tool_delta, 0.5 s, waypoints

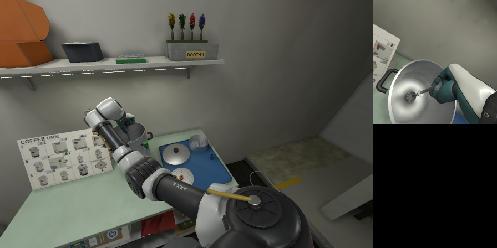R -331 438 549, 0 100 0, -12 0 99, 0, tips 15 37 124, 16 56 125, 7 45 63, -10 42 56, -22 42 51. Base. Head -46 35. Camera 747, 1 58 82, 100 -1 0

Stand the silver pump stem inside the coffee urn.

R500501514t502513496i502488496m500500500r500500500l500500500 B500500500 E501500
